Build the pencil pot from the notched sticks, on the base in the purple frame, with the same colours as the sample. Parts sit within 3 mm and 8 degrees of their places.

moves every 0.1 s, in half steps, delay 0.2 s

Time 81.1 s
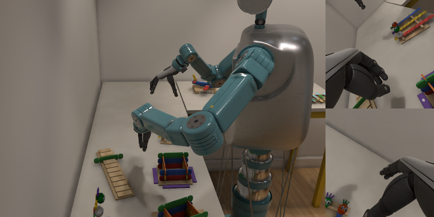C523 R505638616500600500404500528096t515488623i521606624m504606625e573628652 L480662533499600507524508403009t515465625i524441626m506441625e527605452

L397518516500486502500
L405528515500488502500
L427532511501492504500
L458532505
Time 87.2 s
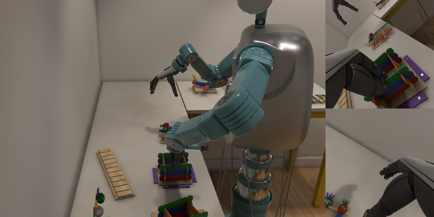C523 R505638616500600500404500528096t515488623i521606624m504606625e573628652 L517666508499600510513510401002t515462625i523445626m506445626e548578430

Lt500502500i500496500
hold
Li501499500
L500492500i501500500
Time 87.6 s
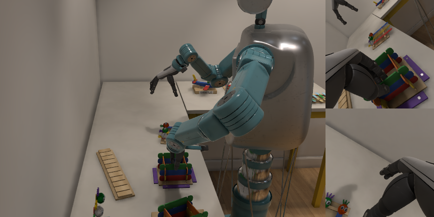C523 R505638616500600500404500528096t515488623i521606624m504606625e573628652 L517666508499600510513510401008t515465625i523442626m506442625e548578430

L500480500
L497458494t500505500i500495500m501495500
L492434487t500511500i500489500m501489500
L481422471t500515500i500485500m500485500
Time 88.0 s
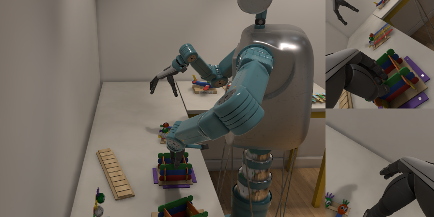C523 R505638616500600500404500528096t515488623i521606624m504606625e573628652 L517664508499600510513510401009t515465624i524441626m506441625e548577430

L467424451e530438495
L458434436m500494500
L456446433
L461460442
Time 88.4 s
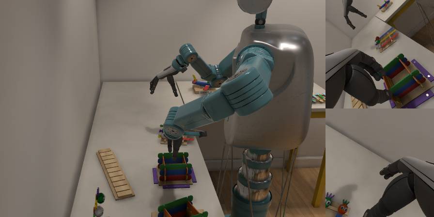C523 R505638616500600500404500528096t515488623i521606624m504606625e573628652 L513649501499600509513509401035t515478624i524427626m506428625e552563429

L470474458
L484488476
L494496491
hold
